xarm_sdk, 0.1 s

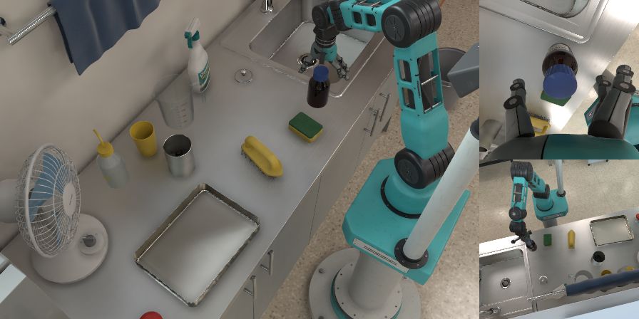R 423 -172 135, 0 0 -100, -93 -37 0, 106, tips 0 -61 123, 19 80 114, 0 61 124, -19 83 111. Camera -22 871 1251, 35 -46 -82, -83 -56 -3
arm.set_servo_cartesian([423.0, -171.8, 135.4, -179.9, -0.3, -68.1])
arm.set_gripper_position(850)
arm.move_thumb(0.0, -61.1, 123.2)
arm.move_index(19.3, 80.0, 113.5)
arm.move_middle(0.0, 61.5, 123.7)
arm.move_ring(-19.3, 83.5, 110.9)

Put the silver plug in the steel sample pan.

arm.set_servo_cartesian([423.0, -171.8, 135.6, -179.8, -0.3, -68.1])
arm.move_thumb(0.0, -63.1, 122.2)
arm.move_index(19.3, 85.6, 108.5)
arm.move_middle(0.0, 60.5, 123.7)
arm.move_ring(-19.3, 86.1, 108.2)
